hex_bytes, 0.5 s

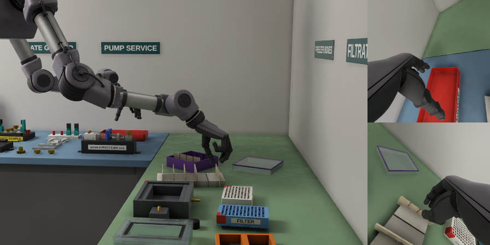R 108 358 1493, 9 100 1, 99 -9 9, 13, tips 15 33 124, 22 61 125, 5 61 125, -11 40 66, -27 38 59. L -263 333 2220, 0 100 0, -83 0 -56, 96, tips 15 12 123, 26 -105 124, 5 -106 125, -16 -106 122, -40 -102 103. Base. Camera 1290, 0 16 99, 100 0 0

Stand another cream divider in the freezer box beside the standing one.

78981E88D8117F386EDD4800800800800800800800800800800800800800800800800800800800800800000800800800800800800800800800800800800800800800800800800
